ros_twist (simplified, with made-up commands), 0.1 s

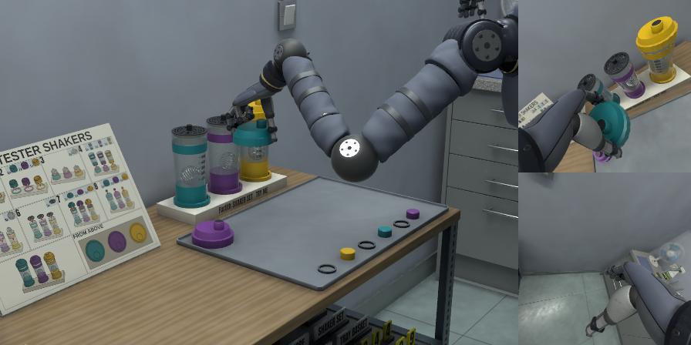R 588 -30 449, 0 0 -100, 100 0 0, 96, tips 15 -12 123, 21 106 124, 4 106 125, -13 107 122, -28 104 102. L 372 613 224, -1 -1 -100, -70 -71 1, 88, tips 15 5 125, 24 -98 125, 6 -99 125, -10 -43 56, -22 -42 50. Base. Camera -1439 1007 738, 93 -21 -31, -22 -98 0

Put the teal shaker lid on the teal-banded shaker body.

right_twist: {linear: {x: 0.000, y: 0.000, z: 0.000}, angular: {x: 0.00, y: 0.00, z: 0.00}}
right_gripper: {position: 0.096}
right_thumb: {thumb_x: 0.000, thumb_y: 0.000, thumb_z: 0.000}
right_index: {index_x: 0.000, index_y: 0.000, index_z: 0.000}
right_middle: {middle_x: 0.000, middle_y: 0.000, middle_z: 0.000}
right_ring: {ring_x: 0.000, ring_y: 0.000, ring_z: 0.000}
right_little: {little_x: 0.000, little_y: 0.000, little_z: 0.000}
left_twist: {linear: {x: 0.117, y: 0.185, z: 0.136}, angular: {x: 0.01, y: 0.00, z: 0.60}}
left_gripper: {position: 0.073}
left_thumb: {thumb_x: 0.000, thumb_y: 0.000, thumb_z: 0.000}
left_index: {index_x: 0.000, index_y: 0.000, index_z: 0.000}
left_middle: {middle_x: 0.000, middle_y: 0.000, middle_z: 0.000}
left_ring: {ring_x: 0.000, ring_y: 0.000, ring_z: 0.000}
left_little: {little_x: 0.000, little_y: 0.000, little_z: 0.000}
cmd_vel: {linear: {x: 0.000, y: 0.000}, angular: {z: 0.00}}
